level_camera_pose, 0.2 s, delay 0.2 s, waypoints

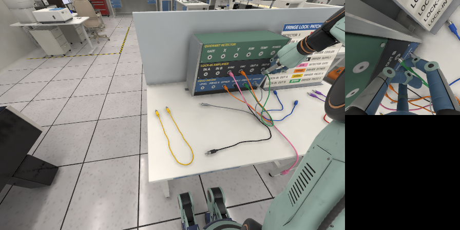R 457 275 533, -8 83 56, 14 56 -82, 22, tips 0 29 108, 9 9 145, -13 9 146. Base. Head -9 49. Camera 1276, 0 75 66, 100 0 0
R614569383492583556514556418022t500500500i500500500m500500500 B500500500 E500500

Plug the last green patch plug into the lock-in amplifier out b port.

R614569384492583555514556418007t500500501i485495491m514497494 E499500
